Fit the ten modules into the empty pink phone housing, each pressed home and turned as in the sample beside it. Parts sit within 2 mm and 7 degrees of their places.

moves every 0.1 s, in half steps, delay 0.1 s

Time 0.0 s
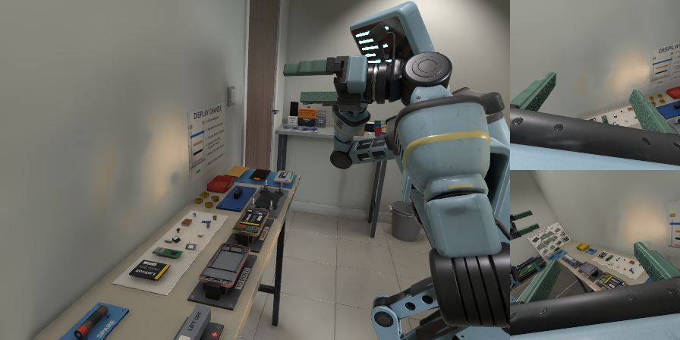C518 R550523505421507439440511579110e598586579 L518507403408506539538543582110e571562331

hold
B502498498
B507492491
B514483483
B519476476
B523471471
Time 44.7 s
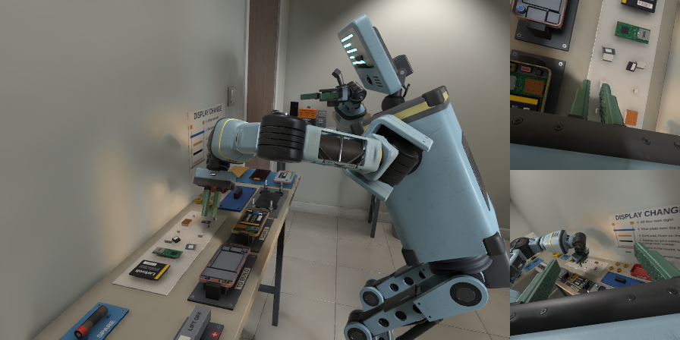C518 R552523551411507454455512589110e612585615 L469601455487587453403499525016e514536415

L482520566
L490534536
L496542512
L498536500502500500500
L500520500
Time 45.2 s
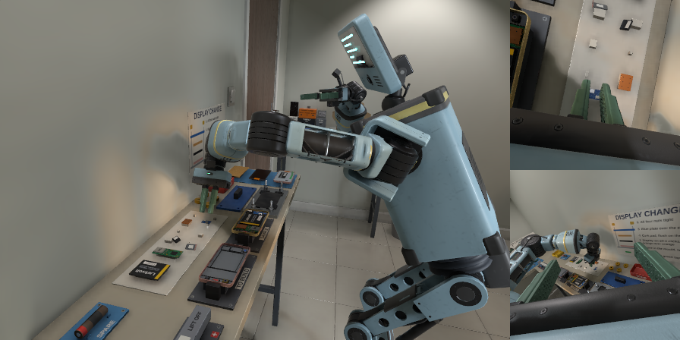C518 R552523551411507454455511588110e612586615 L465608470488588454403499525016e509538431

L500508500
hold
hold
L500502500
L500504500500502500500
L500508500
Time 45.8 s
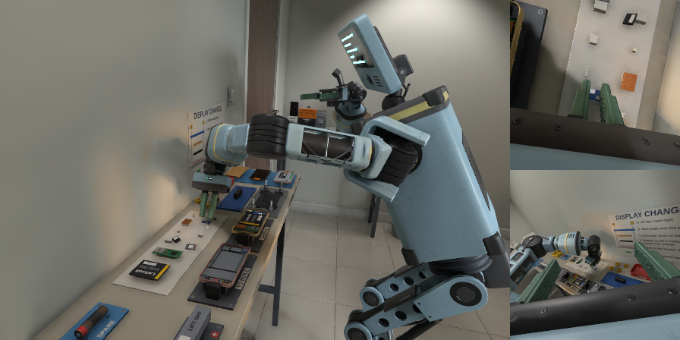C518 R552523551412507454455511588110e612586615 L465611470488588455403499525016e509539431

L500512500
L500514500
L500514500
L500510500
hold
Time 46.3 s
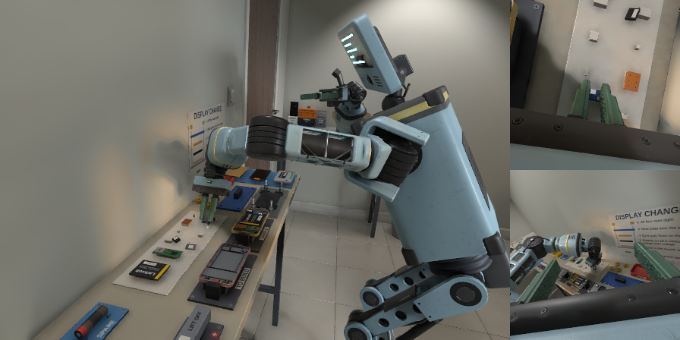C518 R552523551412507454455512588110e612586615 L465614470487588455403499526016e508540431

L500502500
hold
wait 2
L500500500500500500492
hold
hold
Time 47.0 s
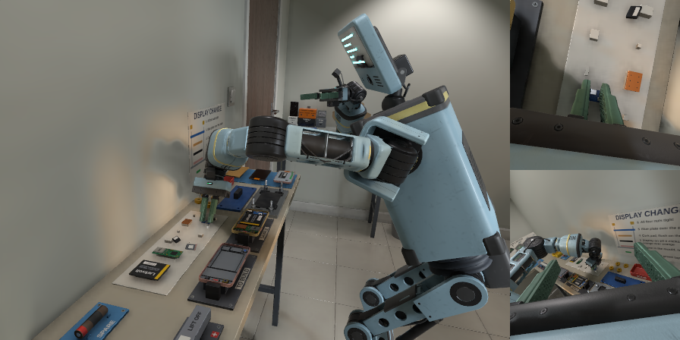C518 R552523551412507454455511588110e612586615 L465614470487588455403499526009e508541431

hold
L500494500500500500497
L500484500e502500492
L502464498500502500500
L502442498500506500500
L502438492500518500500
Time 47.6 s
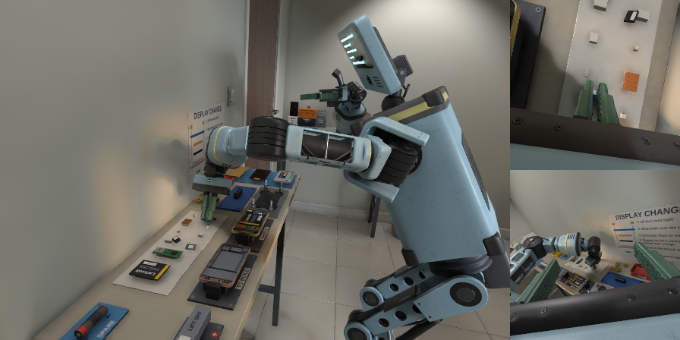C518 R552523551412507454455512588110e612586615 L465611470487588455403499526008e509540430

L506456482500536498500
L510478472500548498500
L512492468500556500500e522504428
L514500468500560500500e528510420
L514502470500560498500e532516420
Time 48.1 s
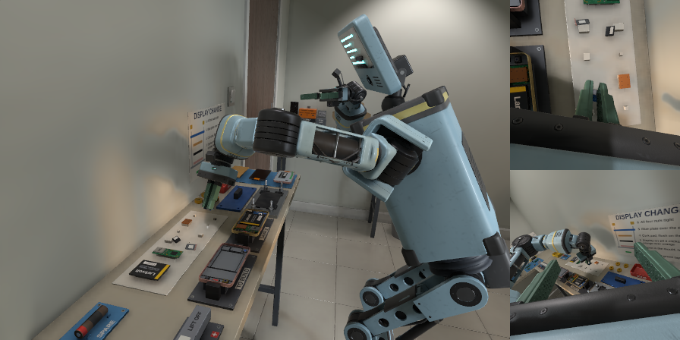C518 R552523551412507454455512588110e612586615 L467601464473588462418499558008e513535417

L514502470500560498500
L514500472500560500500
L514500472500560500500
L516500472500560498500
L516500470500560498500
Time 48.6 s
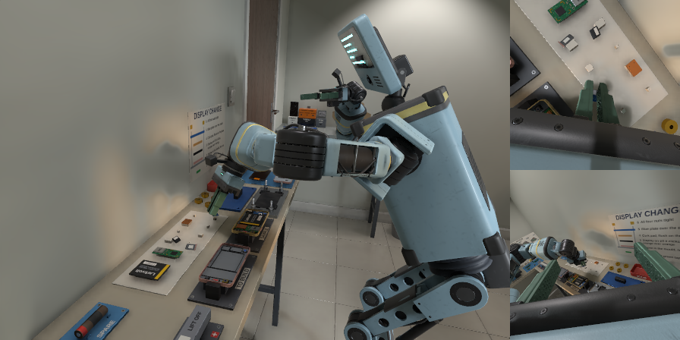C518 R552523551412507454455511588110e612586615 L471601456456588482462500593008e524541395

L516500470500560500500
L516502472500562500500
L516500472500562500500
L516500472500560500500
L518500472500560500500e560552464
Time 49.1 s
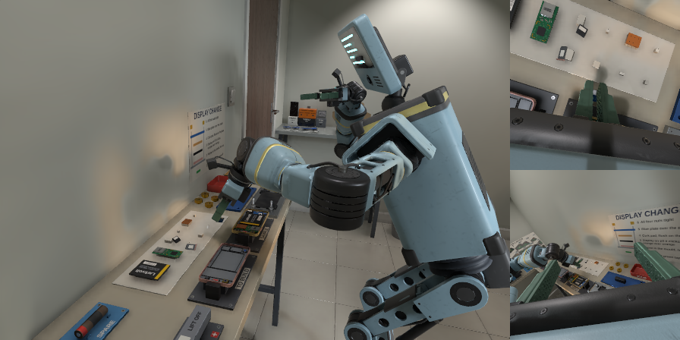C518 R552523551412507454455512588110e612586615 L475601448454588508518500598008e540556377

L518500470500562500500e556544472
L518500470500562500500e548534478
L518500470500562500500
L520502470500562500500
L520498470500562500500
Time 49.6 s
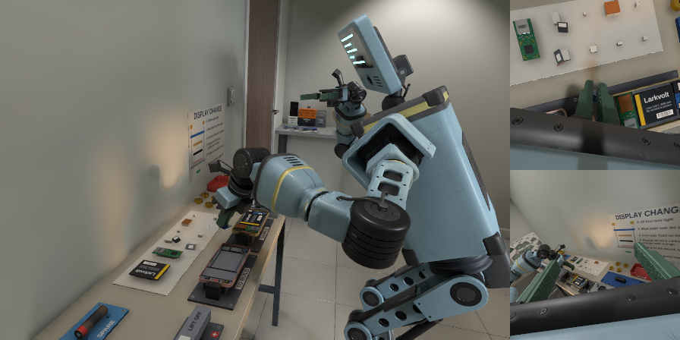C518 R552524551412507454455512588110e612586615 L480601440466588532568500573008e554567370

L520500470500560500500
L520500468500560500500
L520500468500562500500
L520500468500562502500
L522500468500562500500
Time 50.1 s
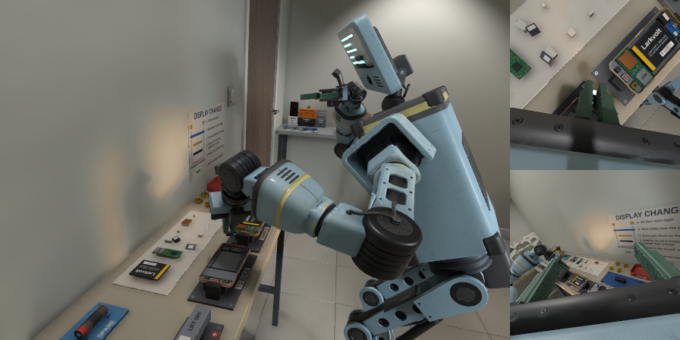C518 R552523551412507454455511588110e612586615 L486601432488588546597500525008e558571369

L520500468500558500500
L516500472500550500500
L512504480500534500500
L506508490500516500500
L502512498500506500500
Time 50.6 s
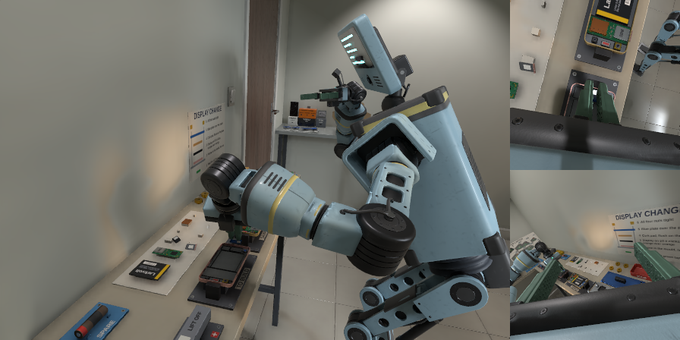C518 R552523551412507454455512588110e612586615 L491601424510588546597501476008e555569370

L500512500
L500508500
L500504500
hold
hold
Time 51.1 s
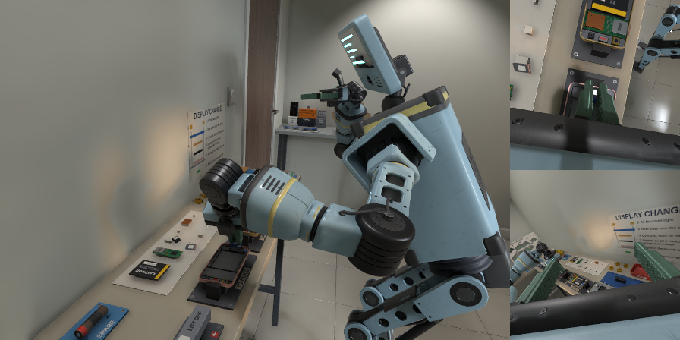C518 R552523551412507454455511588110e612586615 L491603424511588546597501475008e555570370

L500502500
L498504500
L498510500
L500512500
L502510500
L500506502
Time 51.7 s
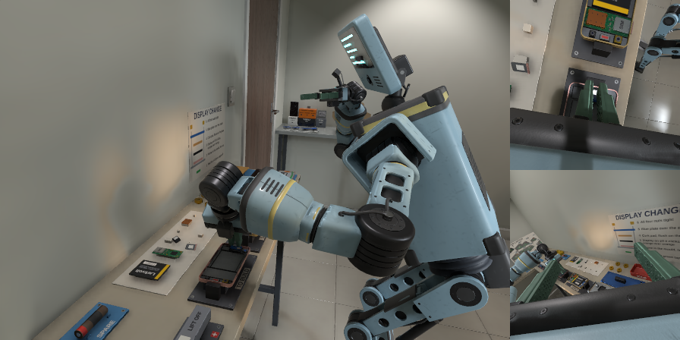C518 R552523551412507454455511588110e612586615 L491605424511588546597501475008e555570370

L500504500
L500502500498500500504
hold
hold
hold
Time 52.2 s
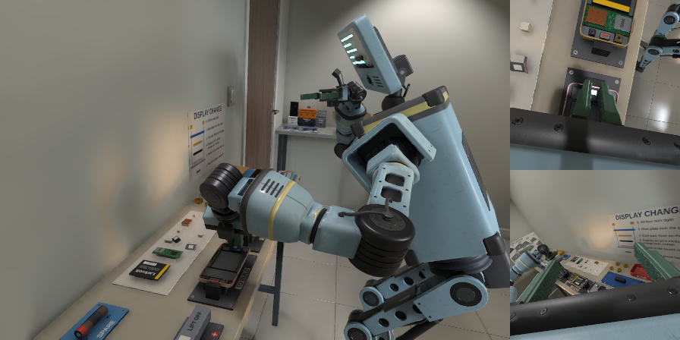C518 R552523551412507454455511588110e612586615 L491606424511588545597501475012e555570370

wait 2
L500496500
L500492500
L500492500502498500500
L502496498
hold
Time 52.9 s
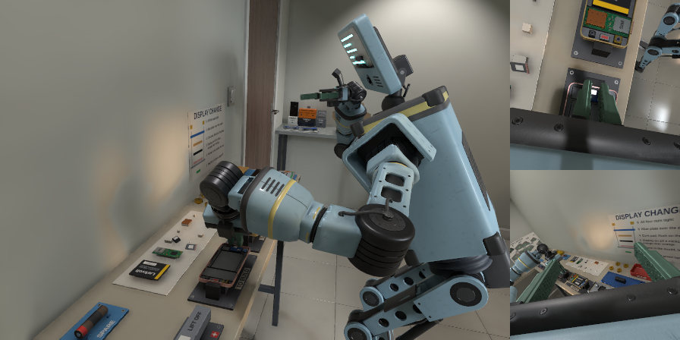C518 R552523551412507454455512588110e612586615 L491605424511588546597501476012e556570370

hold
L500500500500500502488
hold
L502500500500500500500
hold
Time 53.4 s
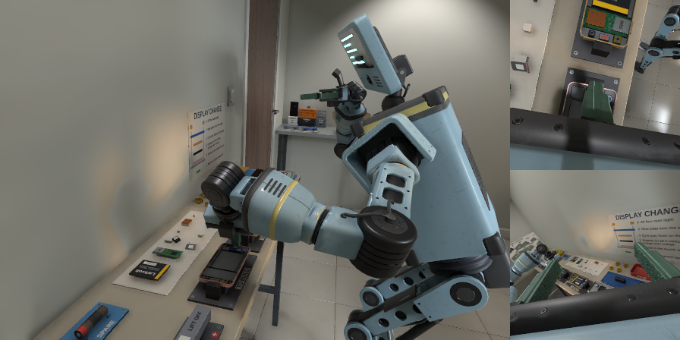C518 R552523551412507454455511588110e612586615 L491605424510588546597502476000e556570370

hold
L500502500
L500504500
L500510500
L500514500
L500518500e502494498
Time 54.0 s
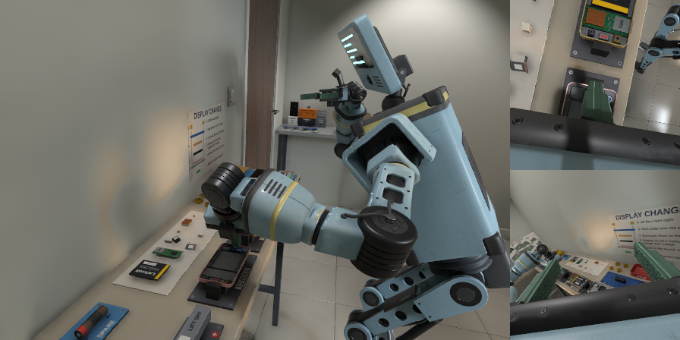C518 R552523551412507454455511588110e612586615 L491605424510588546597502476000e556571370

L500524502
L500524502
L500526502
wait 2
L500516500
L500504500
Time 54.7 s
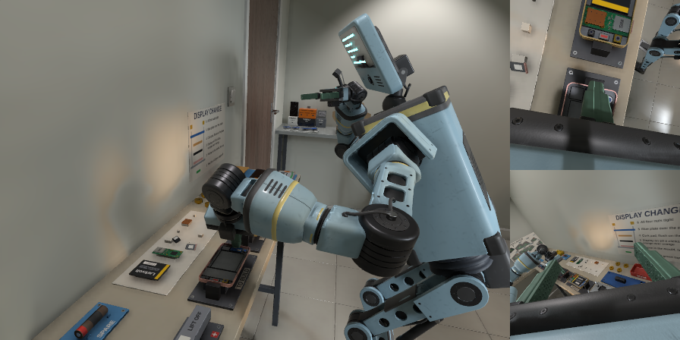C518 R553523551412507454455511588110e612586615 L491606424510588547597502476000e556570370

L498486500
L496468500500498500525
L484470508502486500500
L468486516506472500500
L450496522510458500500
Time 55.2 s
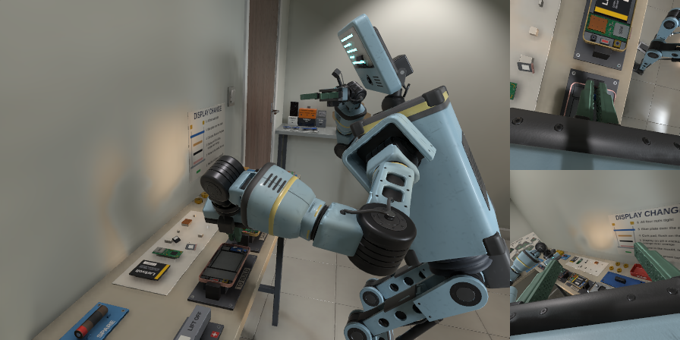C518 R552523551411507454455511588110e612586615 L489601425507587548599501483020e555569370

L440498526512448500500
L436500530512444500500
L434500530512442502500
L434500528510442504500
L434500528510444506500
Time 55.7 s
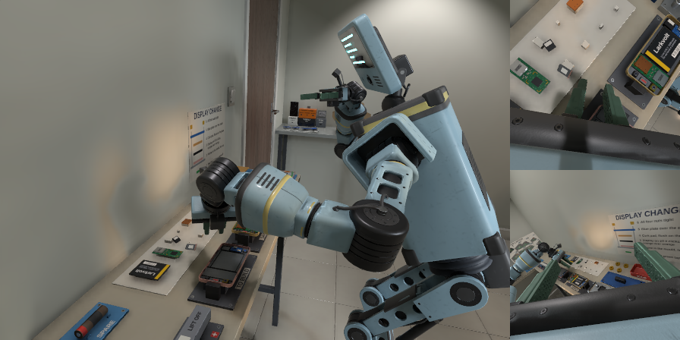C518 R552523551411507454455511588110e612586615 L472600432481582554595501532025e552567371

L436500528510444508500
L436500528510442510500
L436498528510442510500
L438502526508444510500
L448508522504452510500
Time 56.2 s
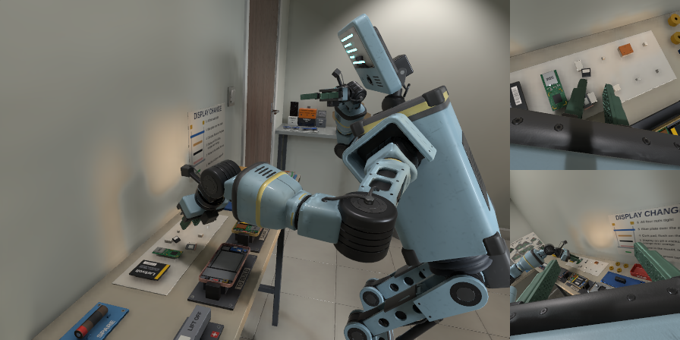C518 R552523551411507454455511588110e612586615 L455600440449574543566501576025e546562374

L462516516504464508500
L480530510502480504500
L494540502
L498534500
L500520500
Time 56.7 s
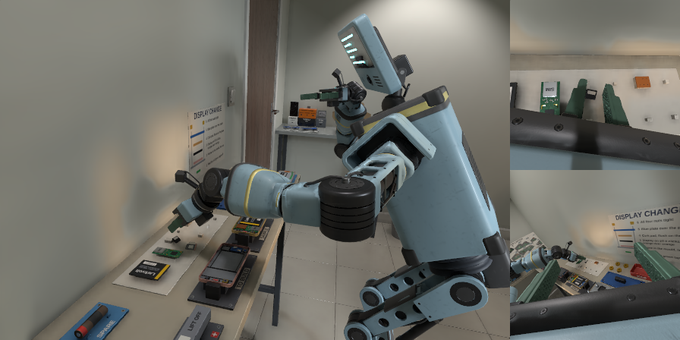C518 R552523551412507454455511588110e612586615 L448607443438571532547502588025e541558377

L500508500
hold
hold
L500502500
L500504500502500500500
L500510498
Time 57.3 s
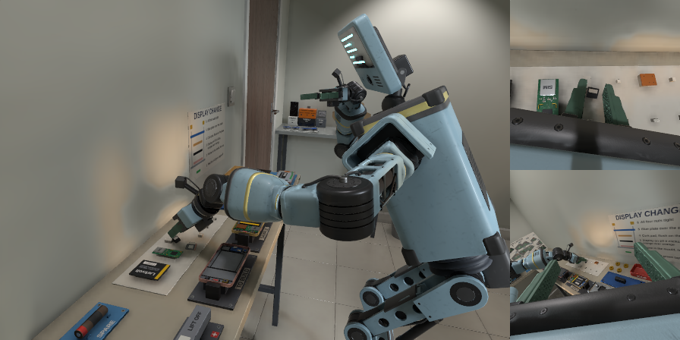C518 R552523551412507454455511588110e612586615 L448609443438571532547502588025e541558377

L500514498
L500514500
L500514500
L500512500
hold
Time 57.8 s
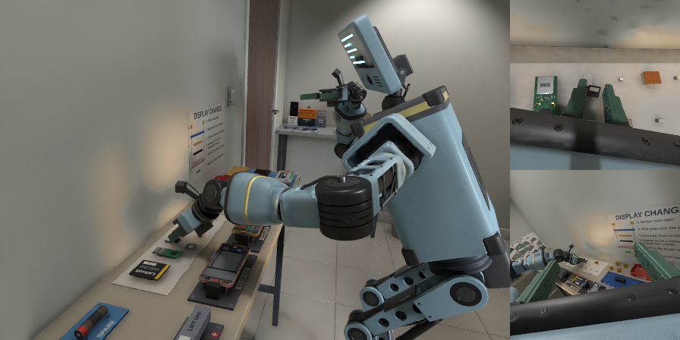C518 R552523551412507454455512588110e612586615 L448612443438571533547501588025e541558377

L500502500
hold
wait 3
L500502500500498500500
hold
hold
